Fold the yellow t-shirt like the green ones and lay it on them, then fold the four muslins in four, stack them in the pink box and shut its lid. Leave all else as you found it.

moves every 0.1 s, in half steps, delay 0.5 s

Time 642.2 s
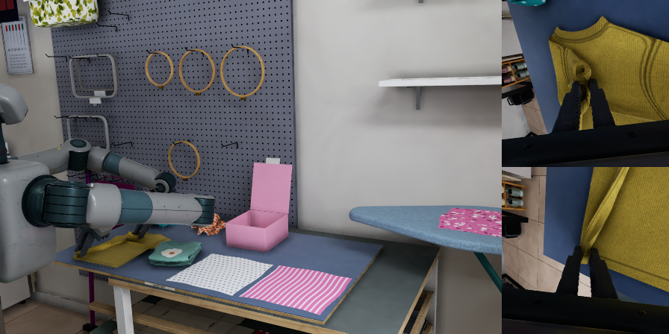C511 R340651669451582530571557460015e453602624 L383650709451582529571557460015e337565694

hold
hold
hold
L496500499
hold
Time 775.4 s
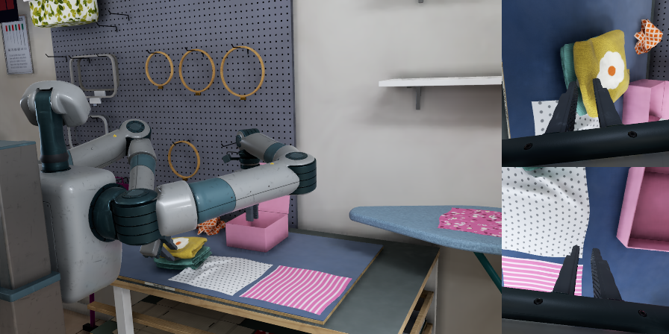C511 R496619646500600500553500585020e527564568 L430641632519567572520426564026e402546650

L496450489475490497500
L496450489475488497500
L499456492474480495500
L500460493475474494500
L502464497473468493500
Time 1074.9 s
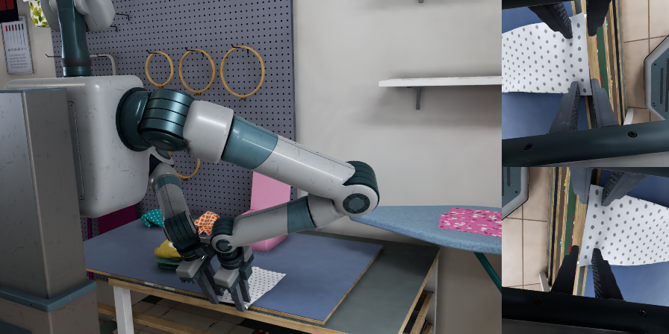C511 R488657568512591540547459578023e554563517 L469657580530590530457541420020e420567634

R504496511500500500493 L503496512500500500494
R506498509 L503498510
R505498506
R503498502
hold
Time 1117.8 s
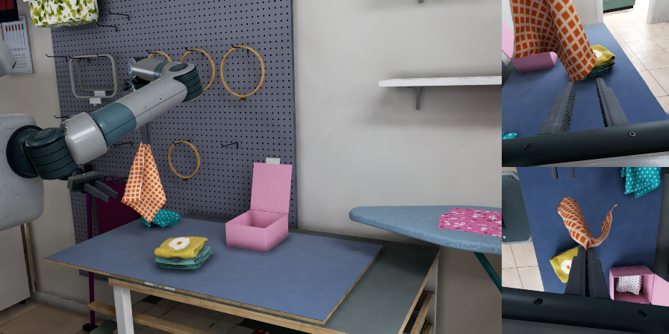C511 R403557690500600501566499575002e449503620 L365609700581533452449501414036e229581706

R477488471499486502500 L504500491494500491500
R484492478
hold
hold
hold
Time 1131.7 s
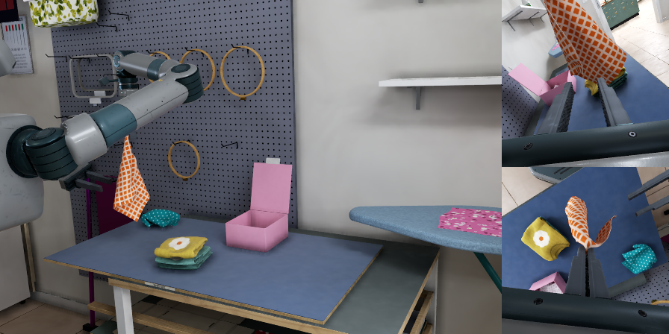C511 R394552680499600501459499591002e450503619 L360597699588516455452535419040e222587699

hold
hold
hold
hold
hold
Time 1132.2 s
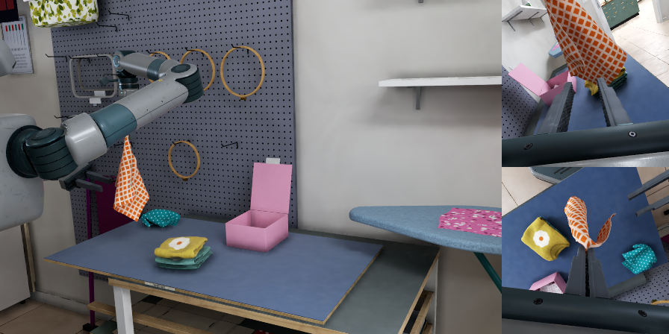C511 R394552680499600501459499591002e450503619 L360597699588516455452535419040e222587699

hold
L504498495
L510496493
L516494489
L519492487
L522492487
L523494485
L526496485
L527496483
L527496483
L529498481e526500512
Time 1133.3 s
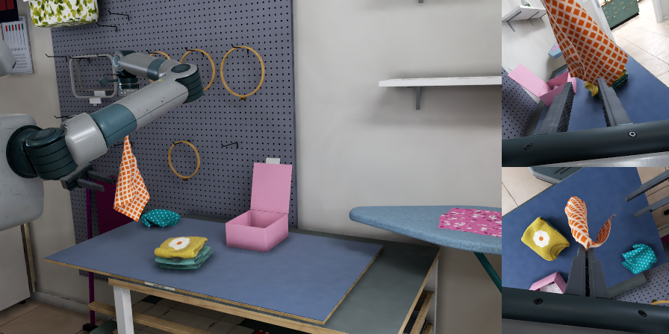C511 R394552680499600501459499591002e450503619 L363596698588516455452535419040e223587700

L527498483
L527500483
L526502485
L523502485
L521502485
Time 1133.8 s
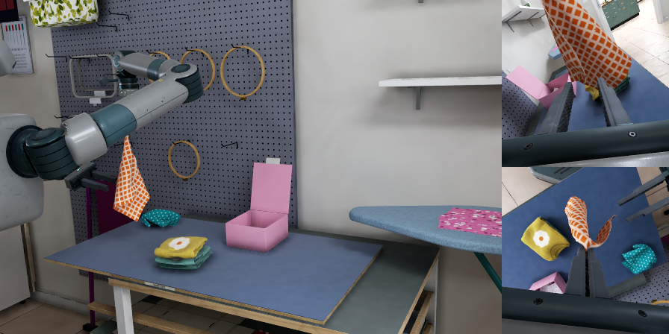C511 R394552680499600501459499591002e450503619 L368595695588516455452534419040e227588701

L517502487
hold
L506500495
hold
hold
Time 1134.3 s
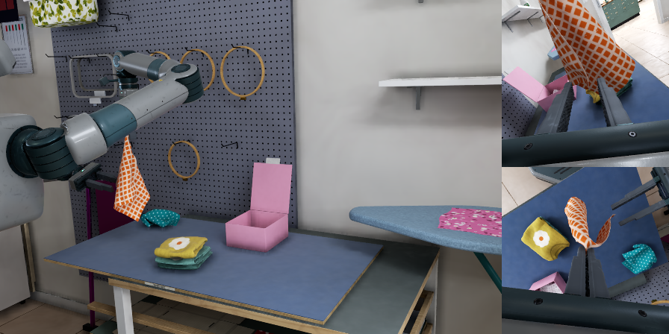C511 R394552680499600501459499591002e450503619 L373596693588516455452534419040e231588703

hold
L501498498500500500491
hold
hold
hold
L500498497500500500490
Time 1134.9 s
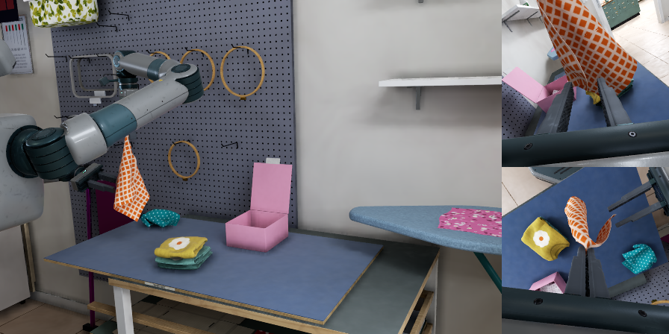C511 R394552680499600501459499591002e450503619 L374596692588516455452535419040e232589703

hold
hold
hold
L501498496500500500489
hold
hold
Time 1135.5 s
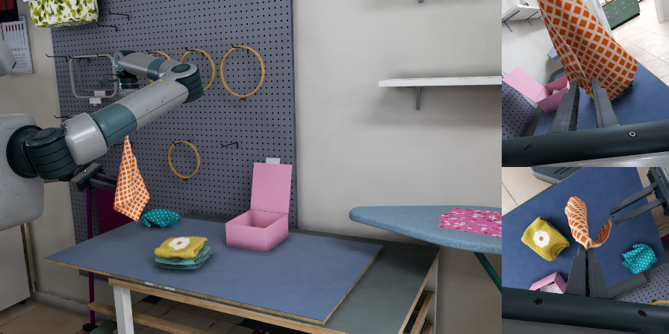C511 R394552680499600501459499591002e450503619 L375596692588516455452534419021e233589703

hold
L500498497500500500490
hold
hold
hold
hold
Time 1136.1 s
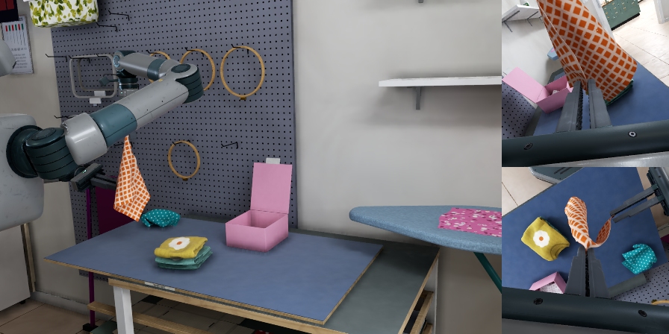C511 R394552680499600501459499591002e450503619 L375596692588516455452534419010e233589703

L501498498
hold
hold
R499500494501504498500 L494498498501502506500
R498502493500510497500 L486500499500502510500
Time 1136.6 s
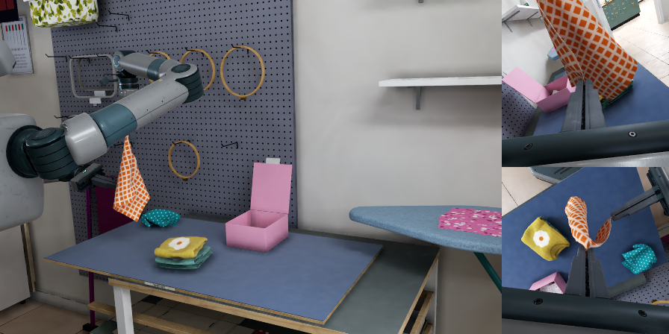C511 R394552680499600501459499591002e450503619 L374596692588516455452534419001e232589703

R494504491500516497500 L479500502499502514500
R491504488498520499500 L476502502498504516500
R489504487498522499500 L473502503497504518500
R489506487498522499500 L473502503497506520500
R489506487500524497500 L472502504496506522500
R488508486500526497500e494490501 L469502505498506523500e497456518
R488508486500528497500e492488501 L469502505497506525500
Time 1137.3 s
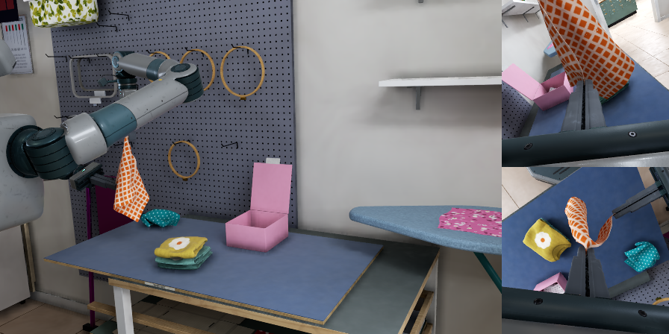C511 R393552680501600500464500593002e450503619 L372597692586520454450532419001e232587704

R486508485498530499500 L468500506497506525500
R483508485498530499500 L468500506495506526500
R482510484497532498500 L468502509497506528500
R482512484498534496500 L468502509496506529500
R480512483498534496500 L467500511496506529500
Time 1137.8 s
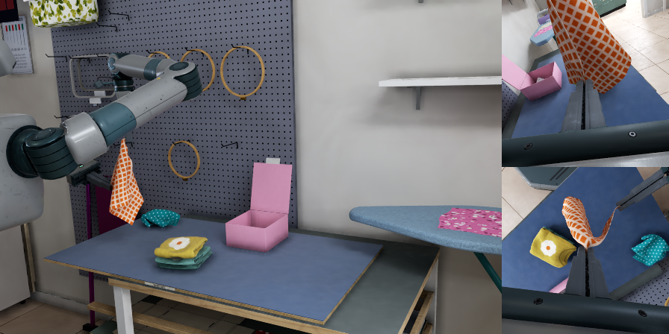C511 R391554678502600499479501598002e449502619 L367597693581531450443522421001e230580706

R479512485500534497500 L467500511499508529500
R477512483500536497500 L467498511501512526500
R477512483500536497500 L469498515506516522500
R476514482498538496500 L468498516511520518500
R473514483497538498500e483486510 L469498522515524516500e531466518
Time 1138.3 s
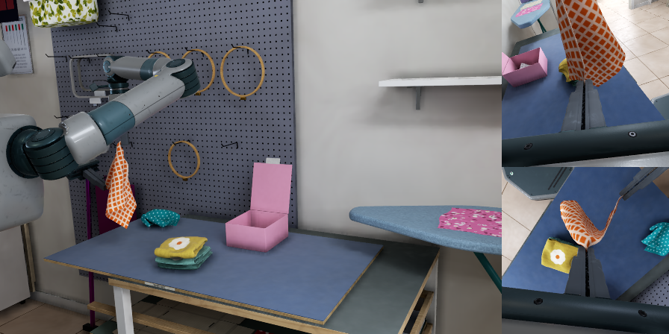C511 R388556676504600497500503600002e447500620 L361598695573543446437510423001e229572709

R470516483498540499500 L469496525519526514500
R469516485498540499500 L470494527519526514500
R467516483501540498500 L471494529519526514500
R465516484500540500500 L473494533519526514500
R462518484498540499500 L476494532519528514500
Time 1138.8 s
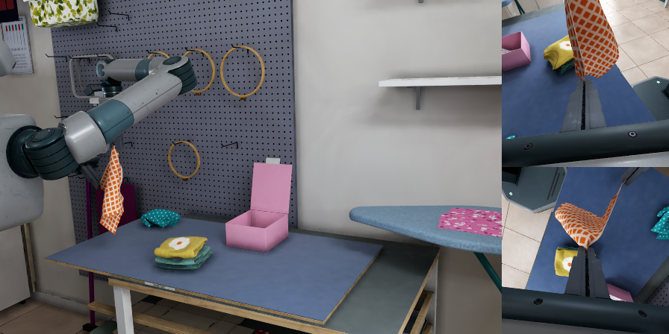C511 R383559673505600496524503597002e445498621 L355598698560554442430501429001e232566712

R459518485498542499500 L479492532519528514500
R459520485500542497500 L481492529521528515500
R459520485500542497500 L487492525521528515500
R456520485501542498500e471486516 L491492523522528514500
R456520485500542500500 L497492518522528511500
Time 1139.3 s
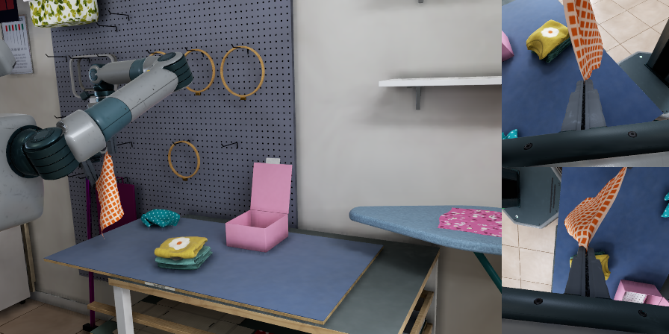C511 R377562670505600494549503587002e442495623 L349597704545566440419502442001e238560715

R455520487500542500500 L500490517521528508500
R455522487498542499500 L502490514521528505500
R455520487498542499500 L505492514522528504500
R453522486498542499500 L505492514522530504500
R453522486498542499500 L506492512524530505500e545472506
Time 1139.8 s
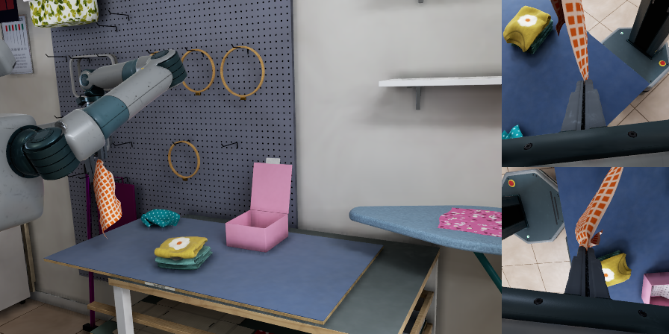C511 R369566668505600492571502570002e436493626 L346596710527577443409501458001e247555718

R452522487500540500500 L506490512522528504500e541470505
R454520488500540500500 L506490512522528504500
R453522490500540500500 L506490512522528504500
R453522490498540499500e461492519 L506490509522528504500
R453522490498540499500e460492518 L505488506522528504500
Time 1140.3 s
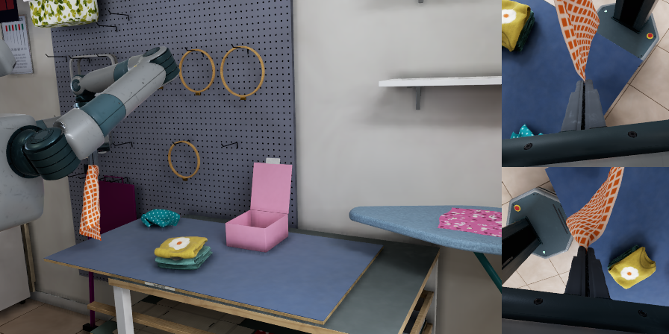C511 R360571666503599490588502547002e430490629 L346595713514586450403502477001e256550720

R452520492497538500500e460492518 L505488504520526503500
R452518492500538500500e463494517 L503488502519526501500
R453518493500538500500e463494517 L504488501517528500500
R453518493500538500500 L504488498516528499500
R456518492499536502500 L505488496514528498500
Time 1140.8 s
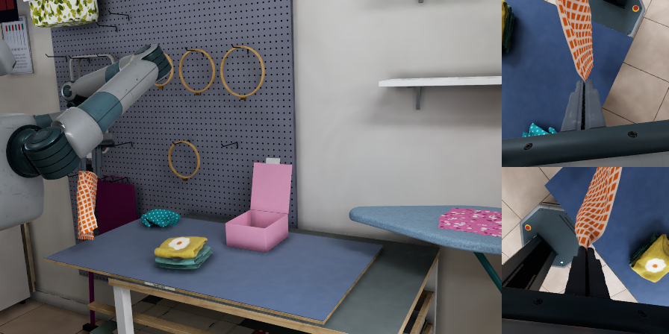C511 R351575664501599489597501522002e424488633 L347594716503592462400502496001e263545721

R456516492499534502500 L506486492512526497500
R456516495499534502500 L507488490512526497500
R456514495498532499500 L507486488512526497500
R458514496498532499500 L505488486512526497500e506478499
R459514495498530499500 L505486486511524496500e501466498
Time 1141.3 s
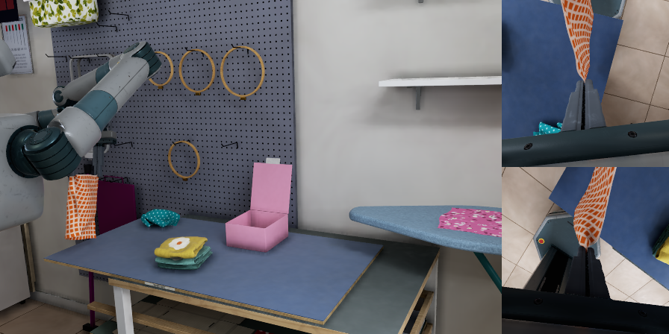C511 R341579663499599488600501497002e415486636 L348592717497596473401501514001e267541721

R461512496499528502500 L505486486511522496500e501466498
R462512497499528502500 L505486484510522497500e504470498
R464510498499526502500 L506488485510520497500
R467510498500526500500 L505490484508520499500
R467510498500524500500 L503488485507518498500
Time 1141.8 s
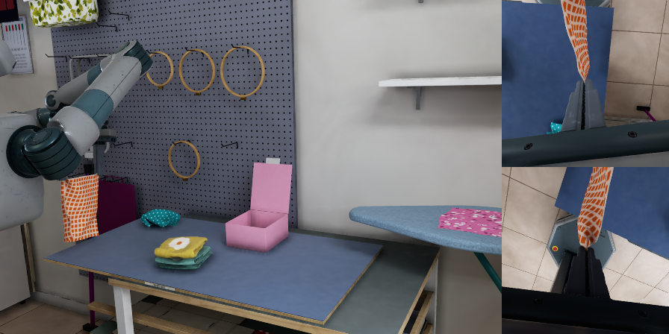C511 R333583663496599487597500475002e408485639 L349590715495598482405501531001e269539721

R470508497500522500500 L503488485507518498500
R472508497500518500500 L503488485507516498500
R481504499500514500500
hold
hold
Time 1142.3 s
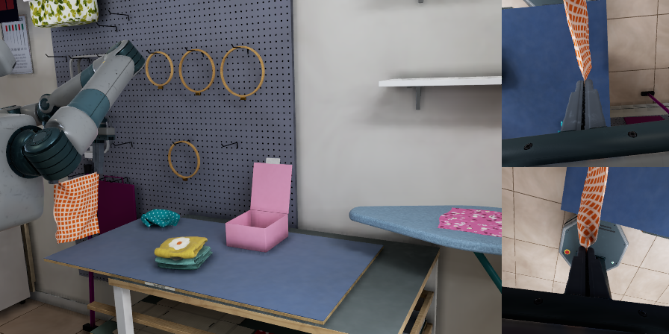C511 R326585663494599487591500458002e402484640 L350588713495599489410500544001e269533721

hold
hold
hold
hold
hold
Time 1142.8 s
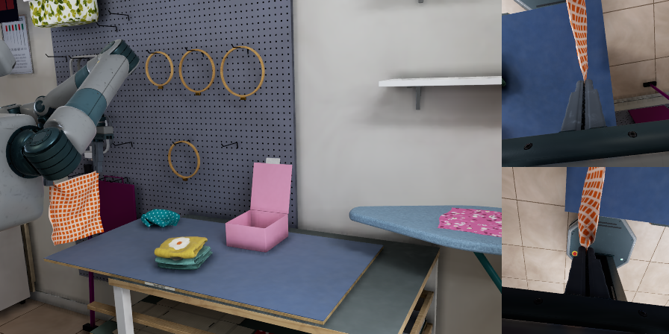C511 R322587663493599488586500449002e397483641 L350587711495600492414500551001e270532721

hold
hold
hold
hold
hold
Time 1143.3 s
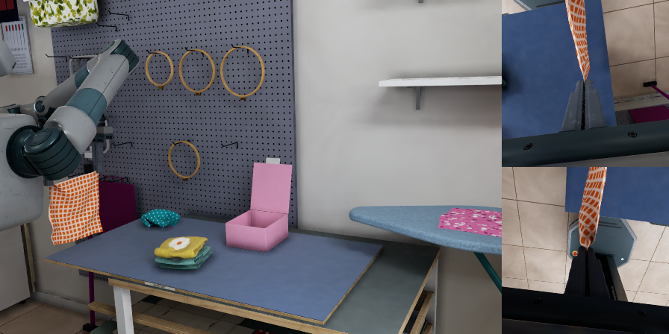C511 R322587663493599488586500449002e397483641 L350587711495600492414500551001e270532721

hold
hold
hold
hold
hold
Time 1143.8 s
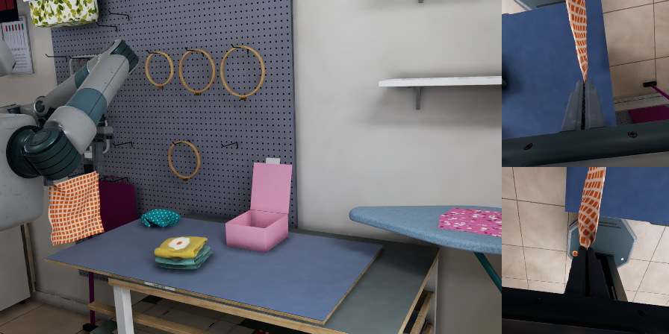C511 R322587663493599488586500449002e397483641 L350587711495600492414500551001e270532721

hold
hold
hold
hold
R498500499499500502500e501508506 L501498498499500502500
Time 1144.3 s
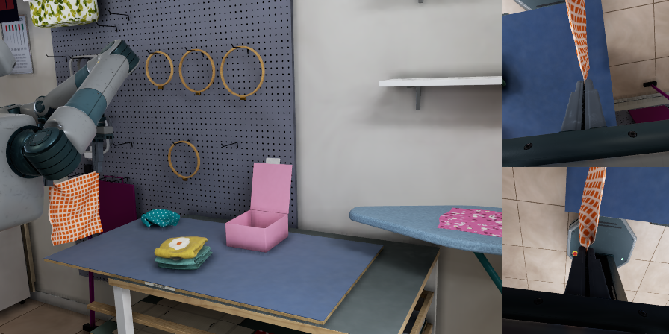C511 R322587663493599488586500449002e397483641 L350587711495600492414500551001e270532721

R496502499495500504500e504514508 L500500500495500504500
R494506501491500506500 L499500502492500504500
R494508501490500507500 L499502502491500506500
R495510504490500507500 L499504502488500506500
R494510501487500508500 L497506500487500508500
R494512501487500508500 L496508502487500508500e517506500
R493516502486500509500 L496510502486502509500e516498499
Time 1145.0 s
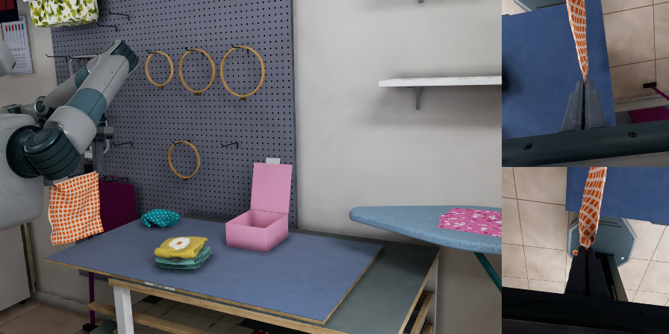C511 R321587663492599486586500449002e397484642 L350587711494599491414500551001e270532721

R493520502486500509500 L496512502486502509500e518494499
R493524502486502509500 L493516502486500509500e516496499
R494530501484502511500 L493524502486500509500e520506500
R494532501484500511500 L492534504486500509500
R497534498486500509500 L493542502486500509500
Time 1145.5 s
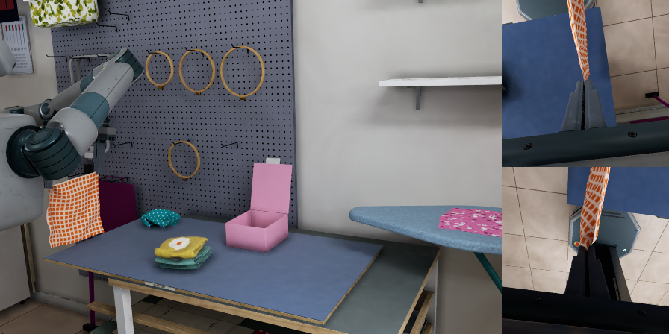C511 R320589664487597478586500449002e399490645 L349588712490598483414500551001e272533721

R501532496488500509500 L497544500487500508500
R513532489491500508500 L506540492492500507500
R525530483 L519536484
R538528476498502506500 L532530477501500506500
R545526469498502506500e555520486 L544528470502502504500
